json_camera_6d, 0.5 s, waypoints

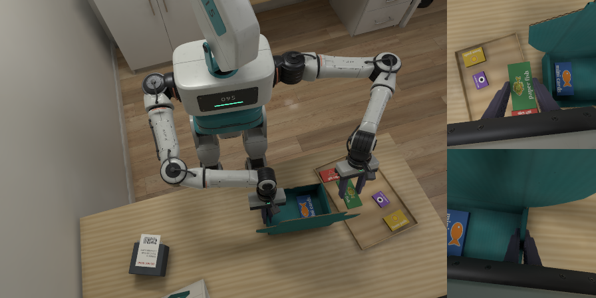R 171 278 1117, 12 70 71, -99 16 1, 9. L 468 160 1052, 15 70 70, -97 24 -4, 53. Base. Camera 1174, -7 -43 -90
{"right": {"position": [0.171, 0.278, 1.117], "rotation": [0.102, 0.700, -0.707, -0.988, 0.156, 0.012], "gripper": 0.009}, "left": {"position": [0.468, 0.160, 1.052], "rotation": [0.196, 0.669, -0.717, -0.969, 0.244, -0.037], "gripper": 0.053}, "base": [0.000, 0.000, 0.000]}

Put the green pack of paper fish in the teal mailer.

{"right": {"position": [0.171, 0.279, 1.120], "rotation": [0.099, 0.691, -0.716, -0.988, 0.156, 0.013], "gripper": 0.000}, "left": {"position": [0.352, 0.190, 1.055], "rotation": [0.191, 0.673, -0.715, -0.971, 0.236, -0.037], "gripper": 0.043}, "base": [-0.001, 0.000, 0.000]}
